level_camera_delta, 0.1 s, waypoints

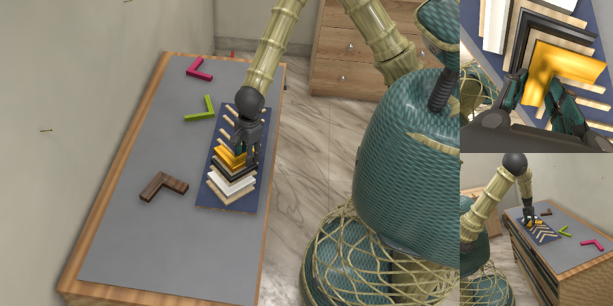R 59 1054 948, 0 100 -1, -58 1 81, 45. Base. Camera 1102, 0 74 67, 100 0 0

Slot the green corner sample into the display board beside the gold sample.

R500494499500500501500 B500500500
